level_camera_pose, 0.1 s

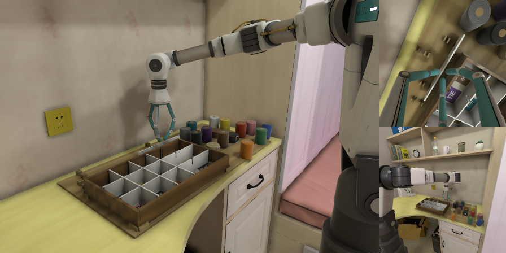R -116 415 1025, 0 100 0, 77 0 -64, 18, tips 0 -16 199, 13 8 199, -13 7 199. Base. Camera 494, 0 34 94, 100 0 0
R471604506500600500577500436018t500500500i500500500m500500500 B500500500

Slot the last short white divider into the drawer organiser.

R471607506500600500577500436018
